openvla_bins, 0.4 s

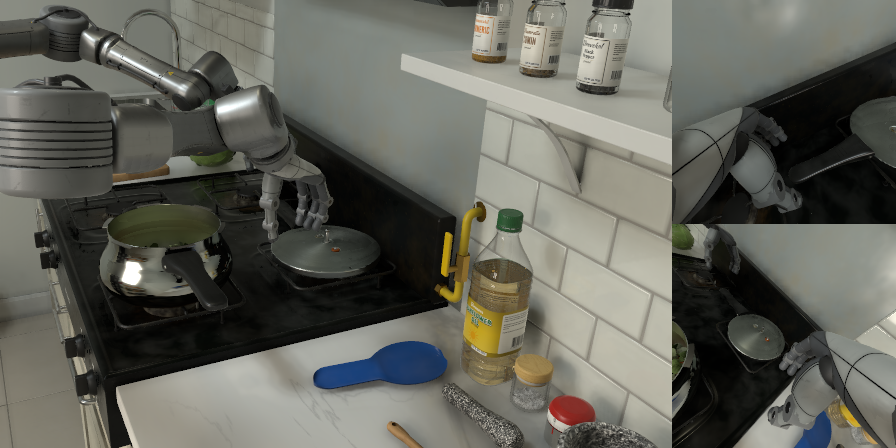R -77 3 1126, -9 90 43, 64 -28 72, 59, tips 13 14 134, 25 88 135, 7 89 135, -11 89 132. L -148 -138 1573, 8 98 16, -88 15 -45, 79, tips 11 -5 134, 25 -100 136, 7 -101 135, -12 -100 131. Base. Camera 1561, 4 -92 -39

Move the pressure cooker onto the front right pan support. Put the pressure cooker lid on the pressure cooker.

137 107 202 137 152 148 145 128 128 128 128 128 128 128 128 128 128 128 128 134 147 137 127 128 128 138 129 123 128 128 137 128 128 136 128 128 135 128 128 128 128
